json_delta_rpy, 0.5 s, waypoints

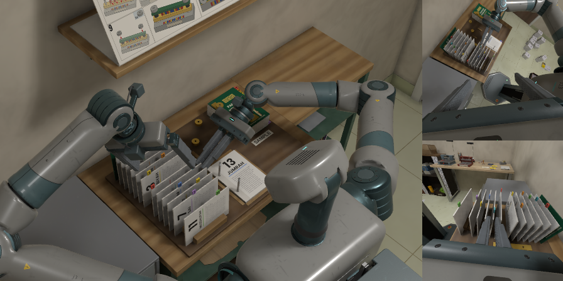R 540 -150 126, -10 86 -50, 99 7 -7, 13. L 415 85 418, -4 -45 -89, -74 -59 33, 128. Base. Camera -319 632 1512, 49 -46 -74, -65 -76 5

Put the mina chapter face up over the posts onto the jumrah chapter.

{"right": {"position": {"x": -2.5, "y": 24.7, "z": -13.2}, "rotation": {"roll": 0.0, "pitch": -0.3, "yaw": 0.2}, "grip": 0.04}, "left": {"position": {"x": 0.1, "y": 0.5, "z": 0.0}}}
